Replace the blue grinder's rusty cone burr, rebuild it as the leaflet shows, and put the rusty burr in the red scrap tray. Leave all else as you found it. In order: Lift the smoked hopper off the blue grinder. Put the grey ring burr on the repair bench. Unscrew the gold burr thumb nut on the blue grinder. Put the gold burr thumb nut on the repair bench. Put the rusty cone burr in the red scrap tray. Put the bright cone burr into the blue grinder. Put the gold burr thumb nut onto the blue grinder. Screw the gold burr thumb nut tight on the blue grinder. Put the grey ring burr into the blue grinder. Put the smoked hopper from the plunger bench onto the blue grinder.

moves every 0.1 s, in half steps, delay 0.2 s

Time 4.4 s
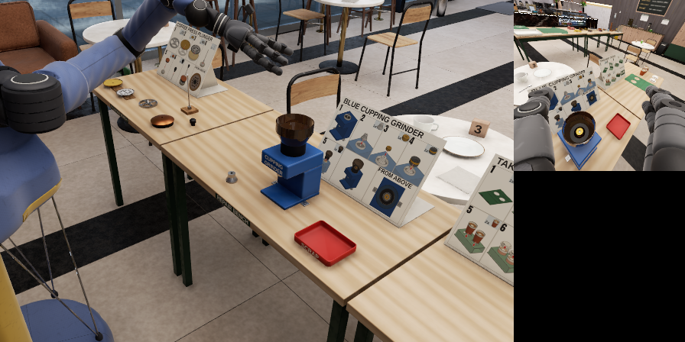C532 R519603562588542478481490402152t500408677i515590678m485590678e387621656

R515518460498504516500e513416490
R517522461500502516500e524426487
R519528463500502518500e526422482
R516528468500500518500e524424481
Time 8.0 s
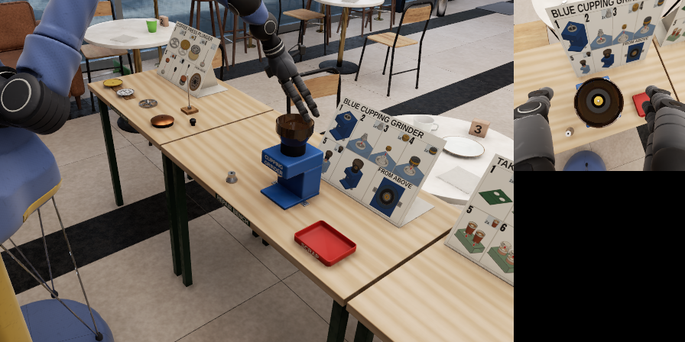C532 R532640575543589514531500405152t500408677i515590678m485590678e401516602

R498496498
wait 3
R496494499
R494492499
hold
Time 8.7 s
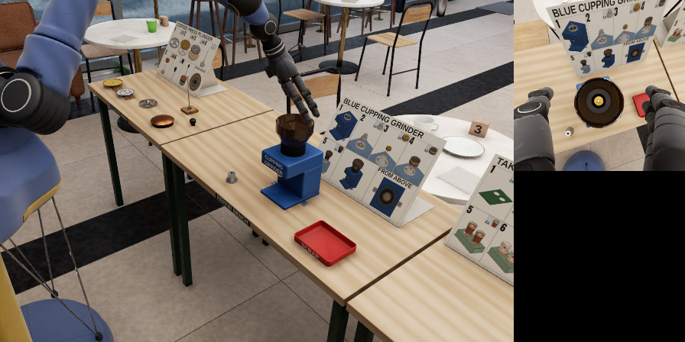C532 R532640575543589514532500405152t500408677i515590678m485590678e401516602

hold
hold
R491506493t500505500i500495500m500495500
R485518490
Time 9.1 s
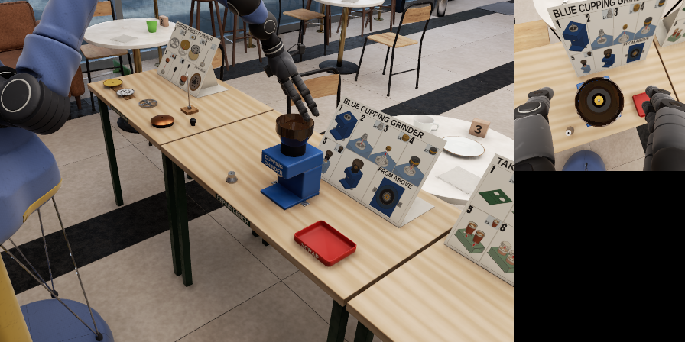C532 R531639575543589514532500405152t500408677i515590678m485590678e401516602

R484538488
R487556490t500504500i500496500m500496500
R493562495t500504500i500496500m500496500e540528511
R496556497i500496500m500496500
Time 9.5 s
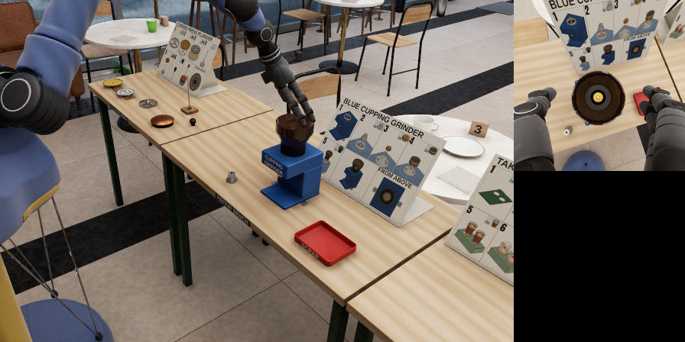C532 R529647573543589514532500405148t500414677i515584678m485584678e404519605

R496540497t500500501i500499500m500499500
R496526499t500505502i500496501m500496501
R498510498t500501500i500499500m500499500
Rt500507501i500495501m500495501
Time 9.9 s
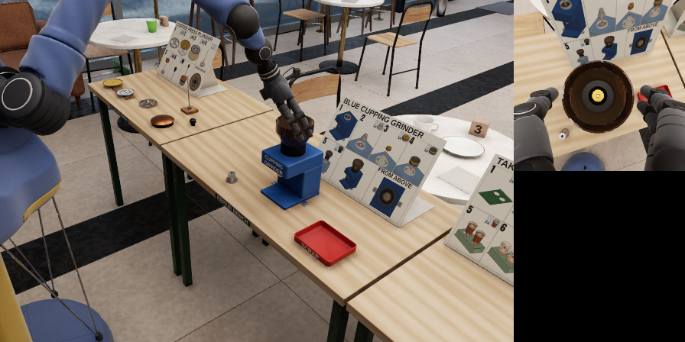C532 R529658573543589514532500405141t500417678i515581679m485581679e409523607

R498496498t500499498i500501499m500501499
Rt500502500i500498500m500498500
Rt500499499i500500499m500500499
Rt500509499i500491499m500491499
Rt500511499i500490499m500490499
Rt500510500i500489500m500489500
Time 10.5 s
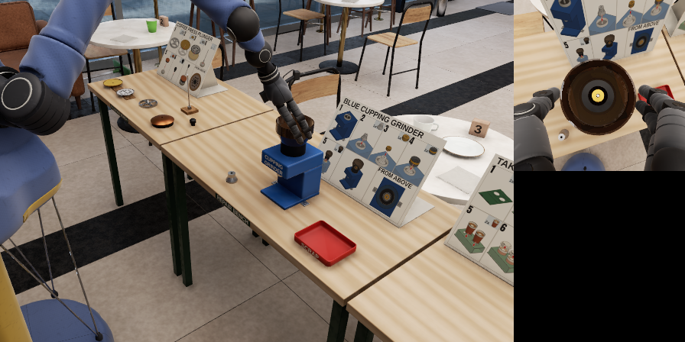C532 R529658573543589514532500405134t500421677i515577679m485577679e409524607

Rt500502500i500488500m500488500
Rt500497501i500498501m500498501
Rt500505502i500495501m500496501
Rt500514502i500494501m500494501
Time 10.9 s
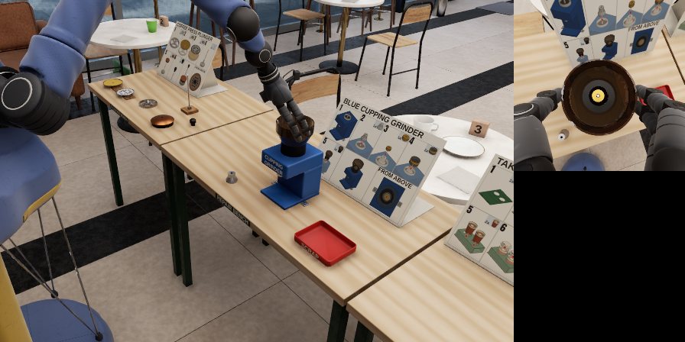C532 R529658573543589514532500405115t500428677i515565678m485565678e409524607

Rt500515502i500492501m500492501
Rt500517500i500487500m500488500
Ri500486500m500487500
hold
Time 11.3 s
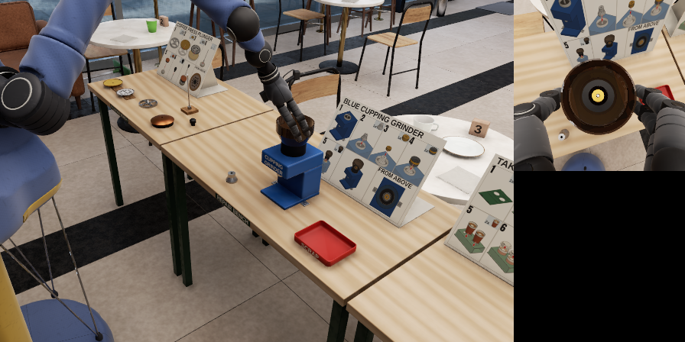C532 R529658573543589514532500405113t500430677i515565678m485565678e409523607

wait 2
R496486499
R496474499
R496454499
R496436501e481476482
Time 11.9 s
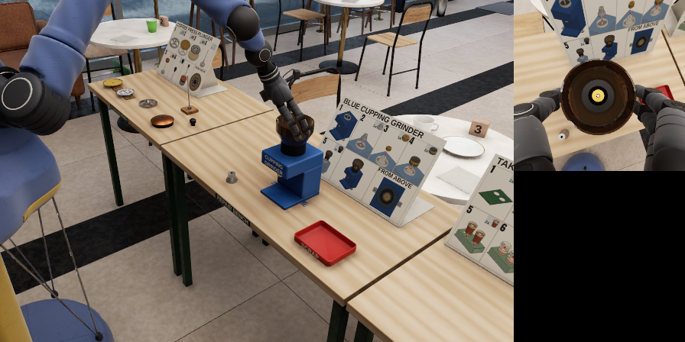C532 R529656573543589514532500405113t500430677i515565678m485564678e408523607

R497422504e473470479
R496420515e468474486
R493442549500498500500e467492507
R489474586500494500500e469510526
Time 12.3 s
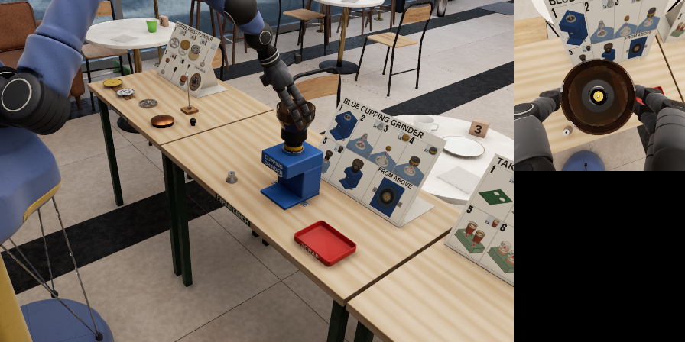C532 R528642574543589514532500405113t500430677i515565678m485564678e400516603

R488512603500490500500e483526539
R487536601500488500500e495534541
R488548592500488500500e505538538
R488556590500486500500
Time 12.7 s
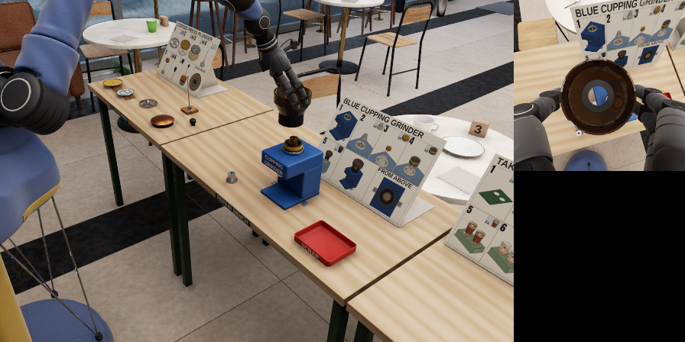C532 R526643594542590516537499407113t500430677i515565678m485564678e394520610

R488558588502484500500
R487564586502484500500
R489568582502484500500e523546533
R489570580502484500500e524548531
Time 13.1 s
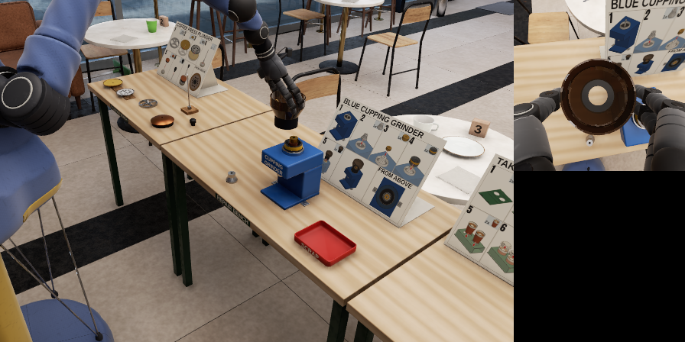C532 R524656614539590520547499412111t500430677i515565678m485563678e394529619

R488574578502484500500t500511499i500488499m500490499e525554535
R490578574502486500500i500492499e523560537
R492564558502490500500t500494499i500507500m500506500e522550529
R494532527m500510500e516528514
